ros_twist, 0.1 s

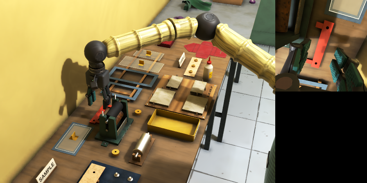R 880 -71 68, 0 1 -100, 100 0 0, 56. Camera 311 946 931, 30 -76 -58, -93 -37 0

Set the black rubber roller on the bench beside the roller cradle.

twist: {linear: {x: -0.012, y: 0.005, z: 0.213}, angular: {x: 0.00, y: 0.00, z: 0.00}}
gripper: {position: 0.056}
